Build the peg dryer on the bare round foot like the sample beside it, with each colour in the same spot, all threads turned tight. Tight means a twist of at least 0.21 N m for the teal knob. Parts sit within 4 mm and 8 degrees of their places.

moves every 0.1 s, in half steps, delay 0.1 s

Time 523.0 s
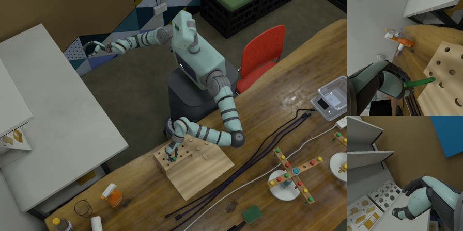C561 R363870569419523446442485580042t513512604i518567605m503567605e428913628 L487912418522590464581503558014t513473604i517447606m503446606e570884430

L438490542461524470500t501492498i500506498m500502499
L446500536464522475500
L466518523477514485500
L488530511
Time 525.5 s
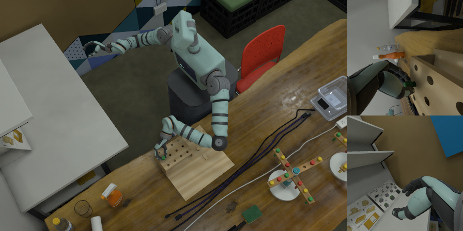C561 R363870569419523446442485580042t513512604i518567605m503567605e428913628 L473933427527574439590502543015t512474605i518447605m503446606e550899432

hold
hold
Lt501493498i500504499m500501500
Lt500498500i500501500
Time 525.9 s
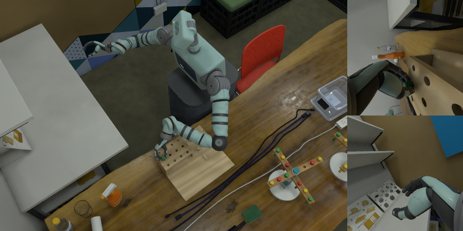C561 R363870569419523446442485580042t513512604i518567605m503567605e428913628 L473933426527574439590503543015t512474605i518447605m503446606e550900433

Lt500501500i500499500m500499500
Lt500501500i500498500m500499500
Lt500502500i500497500m500498500
Lt500502500i500497500m500497500
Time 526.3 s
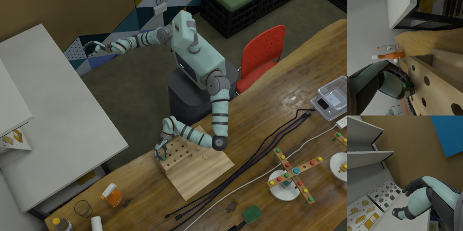C561 R363870569419523446442485580042t513512604i518567605m503567605e428913628 L473933427527574439590503543018t512476605i517447605m503445606e550900433

Lt500506500i500493501m500494500
Li500491500
Li501490500
Li501492500
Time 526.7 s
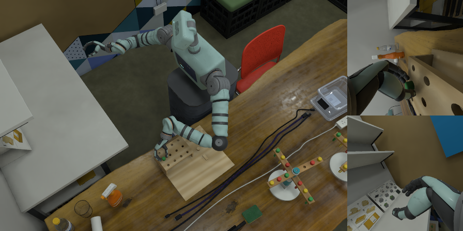C561 R363870569419523446442485580042t513512604i518567605m503567605e428913628 L473933427527574439590503543028t512481605i517441605m503439606e550900433

hold
hold
L501494502m500500499
L496482513i500499500
L491468522502500501500i500503500
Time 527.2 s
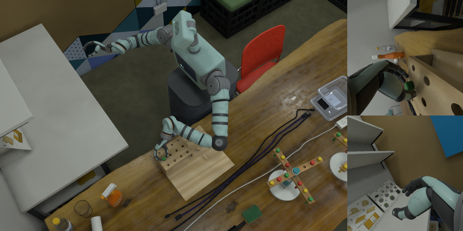C561 R363870569419523446442485580042t513512604i518567605m503567605e428913628 L473933427527574439590503543032t512482605i518435605m503439606e550900433

L493464517516496509500i500504500e491490495
L501468502531492515500
L507474492538490519500
L508480486541488522500
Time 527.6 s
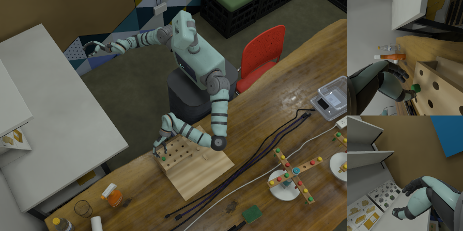C561 R362871570419523446442485580042t513512604i518567605m503567605e428913628 L471927430524583449589502546031t512482605i518438605m503439605e549898432

L509480484543488523500
L509480484543490525500
L509482484538490526500t501500500
L510486486535490523500
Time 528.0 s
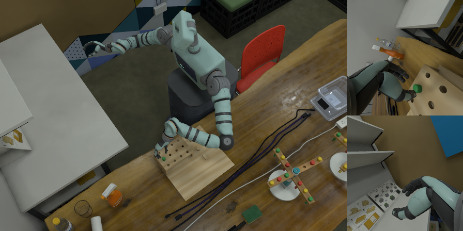C561 R363870569419523446442485580042t513512604i518567605m503567605e428913628 L472924428511597480585501553031t512482605i518439605m503439605e559893430

L507498492525494516500
L504510495512498508500
L502508499
hold
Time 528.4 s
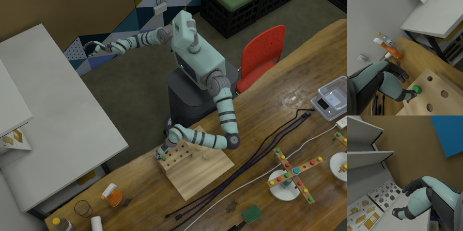C561 R363870569419523446442485580042t513512604i518567605m503567605e428913628 L473924426500600500582500557031t513482605i518439605m503439605e566892431

L501498502500498500500
hold
hold
L502516499
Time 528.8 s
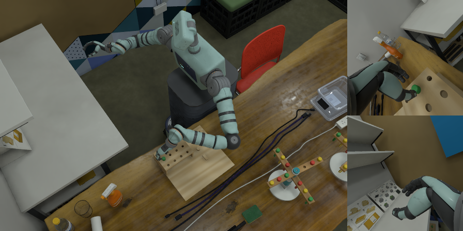C561 R363870569419523446442485580042t513512604i518567605m503567605e428913628 L473924426500600500581500558031t513482605i518439605m503439605e566892431

L503534497
L503538497
L502532501
L502518501
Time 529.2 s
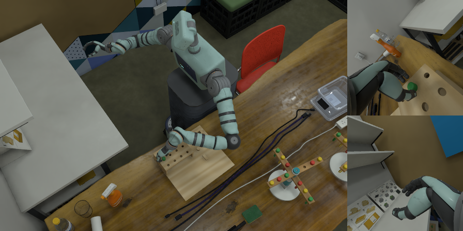C561 R363870569419523446442485580042t513512604i518567605m503567605e428913628 L473930425500600500581500558031t513482605i518439605m503439605e567896433

hold
hold
L501496502
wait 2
Lt500494499i500506500m500505500
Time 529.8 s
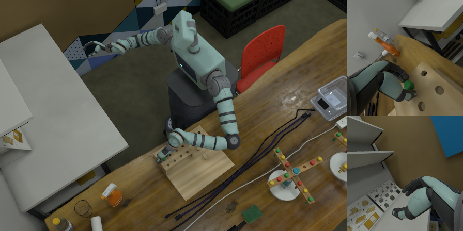C561 R363870569419523446442485580042t513512604i518567605m503567605e428913628 L473933425500600500581500558031t513482605i518439605m503439605e567897433

Li500511500m500511500
Lt500494500
Li500506500m500505500
Lt500497500i500503500m500503500
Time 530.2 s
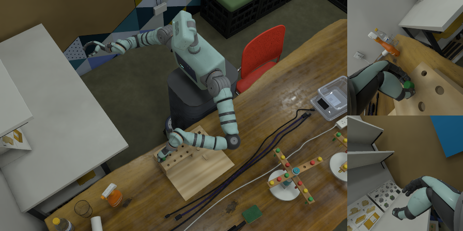C561 R363870569419523446442485580042t513512604i518567605m503567605e428913628 L473933425500600500581500558016t513477604i518448606m503448605e567897433

Lt500498499i499502499m500501499
Lt500494498i499505498m500502499
Lt501491497i499507497m501503498
hold
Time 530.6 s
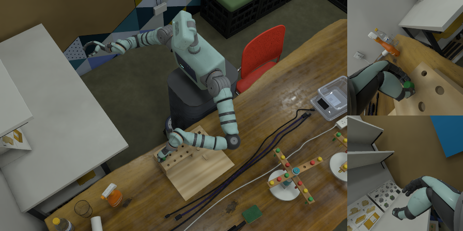C561 R363870569419523446442485580042t513512604i518567605m503567605e428913628 L473933425500600500581500558015t513476604i518449605m503448605e567897433

Lt500494499i500505499m500503500
hold
hold
hold
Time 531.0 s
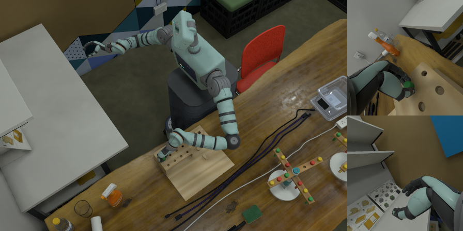C561 R363870569419523446442485580042t513512604i518567605m503567605e428913628 L473933425500600500581500558014t513476604i518449605m503449605e567897433

L502468501
L502438501
L504424501
L501422502
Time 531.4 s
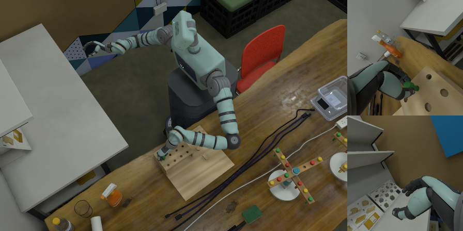C561 R363870569419523446442485580042t513512604i518567605m503567605e428913628 L473925425500600500581500558014t513476604i518450605m503449606e566894432

L501428502
L506438500
L538448492500492500500
L573458484500482500500e564452508
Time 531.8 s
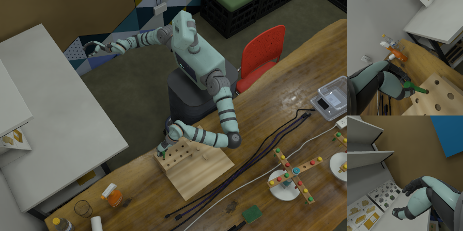C561 R362871569419523446442485580042t513512604i518567605m503567605e428913628 L475911425500600500581500559014t513476604i518450605m503449606e565884429

L602466478502474501500t500493498
L618470474502470501500t500491497m501503498e610422538
L620470475500470500500t501490497i500506498e601458548
L620470475499470498500e583516551
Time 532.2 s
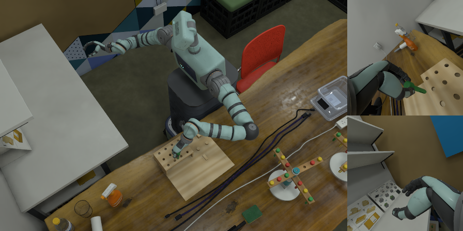C561 R363870569419523446442485580042t513512604i518567605m503567605e428913628 L497904420499600500568500573014t513476604i518450605m503449605e585870434

L625470470501468498500m500504498e576548555
L629472471501466498500i499505498e571550558
L631472472499466498500e558542557
L629470471499466498500e552532557
